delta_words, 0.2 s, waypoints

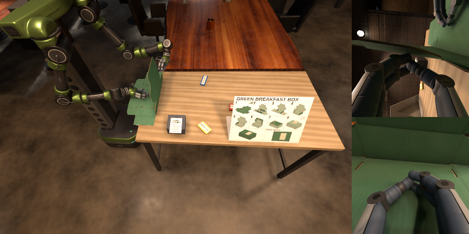R -303 995 913, 95 28 -9, -4 -17 -98, 0, tips 0 -3 145, 12 5 146, -12 6 146. L -181 874 1051, -28 2 -96, 3 100 1, 0, tips 0 2 143, 12 -6 146, -12 -6 146. Base. Camera 1817, -6 82 56, 100 7 0

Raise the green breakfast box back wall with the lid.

R left 3 down 12 cw 1 tipleft 2t500502499i500498499m500498500 L left 32 down 1 away 2 tipaway 2 cw 5 tipright 9t500501501i500500500m500500500 B500500500
